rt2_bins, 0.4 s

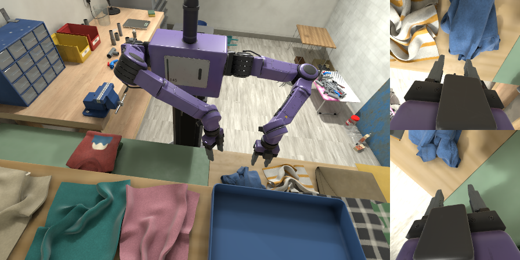R 384 176 918, 18 25 -95, 82 -58 0, 61. L 393 383 899, 13 0 -99, 0 -100 0, 50. Base. Camera 913 91 1686, -65 -2 -76, -11 99 6

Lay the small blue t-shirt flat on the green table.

0 128 129 128 128 128 128 90 134 132 87 130 146 128 120 128 128 128
